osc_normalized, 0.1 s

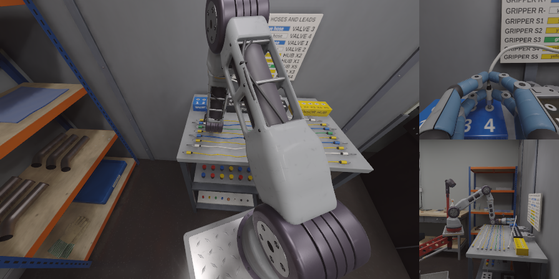R 965 -89 100, 93 -37 6, -37 -93 1, 0, tips 19 -7 147, 18 6 146, -18 11 145, -18 -12 146. Camera 286 166 501, 64 -20 -74, -30 -95 0

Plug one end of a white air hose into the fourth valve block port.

[-0.002, 0.001, -0.026, 0.000, 0.000, 0.000, 1.00, 0.000, 0.000, 0.000, 0.000, 0.000, 0.000, 0.000, 0.000, 0.000, 0.000, 0.000, 0.000]
